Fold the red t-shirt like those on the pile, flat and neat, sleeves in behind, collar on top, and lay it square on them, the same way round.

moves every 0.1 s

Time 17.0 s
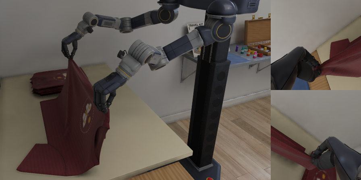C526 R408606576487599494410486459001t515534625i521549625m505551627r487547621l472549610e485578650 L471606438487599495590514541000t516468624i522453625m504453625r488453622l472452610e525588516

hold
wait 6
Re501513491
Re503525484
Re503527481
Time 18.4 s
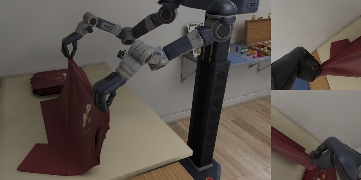C526 R408606576487599494410486459001t515534625i521549625m505551627r487547621l472549610e489594638 L471606438487599495590514541000t516468624i522453625m504453625r488453622l472452610e525588516

Re504516476
R502500500e505514478 L502500500
R504504501500500501500e506513485 L504504501
R506507502e508512493 L506507502499500501500
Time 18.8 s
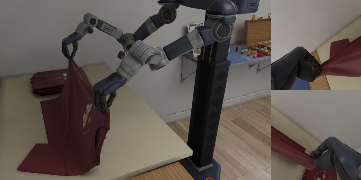C526 R408607576487599494410486459001t515534625i521549625m505551627r487547621l472549610e491601630 L471607438487599495590514541000t516468624i522453625m504453625r488453622l472452610e526588516

R507508502500500501500 L507509503
R507508503500500501500 L507509503500500501500
R509509504500500501500 L509509503500500501500
R510509504500500501500 L510509504
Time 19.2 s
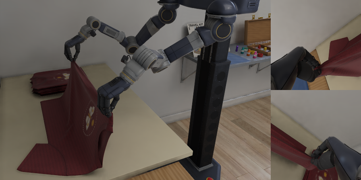C526 R411611578486599494410484459001t515534625i521549625m505552627r487547621l472549610e496606630 L474612439486599494590516541000t516468624i522453625m504453625r488453622l472452610e528592518

R512508505499500501500 L512509505500500501500
R513507506499500501500 L513508506
R515507506 L515508507499500501500
R516508507500500501500 L516507507499500501500
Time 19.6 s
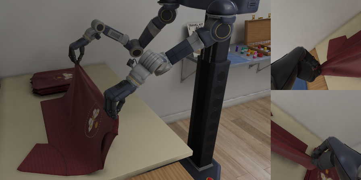C526 R416615580484599493410483459001t515534625i521549625m505552627r487547621l472549610e502611631 L479616442484598493589517541000t516468624i522453625m504453625r488453622l472452610e531597522

R516508507 L516508507500500501500
R516508507500500501500 L517509506500500501500e507508508
R516509507499500501500 L517510506
R516510507499500501500 L516510507500500501500
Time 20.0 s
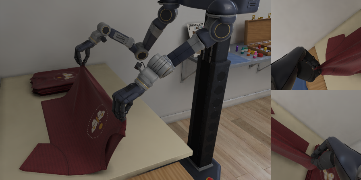C526 R423619583483598492411481459001t515534625i521549625m505552627r487547621l472549610e510617632 L486620445483598492589519541000t516468624i522453625m504453625r488453622l472452610e535602526

R517511507500500501500 L516512507500500501500
R516512507500500501500 L516512507499500501500
R516513507 L517513507
R516514507500500501500 L516514507500500501500
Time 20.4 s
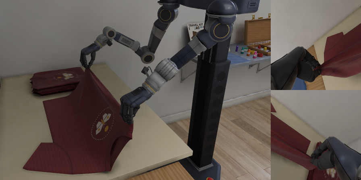C526 R430625586481598492411479459001t515534625i521550625m505552627r487547621l472549610e520622631 L493625448482598491589521541000t516468624i522453625m504453625r488453622l472452610e541608530

R516514507 L516515507500500502500e513511508
R516514507499500501500 L516515507
R516515507499500501500 L516515507
R516515507 L516515507500500501500
